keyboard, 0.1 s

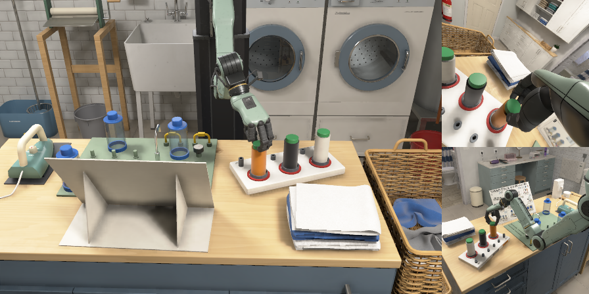R 108 711 1224, 8 100 1, 43 -3 -90, 32, tips 19 30 148, 31 81 150, 8 81 148, -14 51 68. Camera 1725, -1 51 86, 100 2 0

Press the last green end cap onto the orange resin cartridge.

> r2 x14 thumb -2 -16 6 index 1 8 2 middle 0 7 2
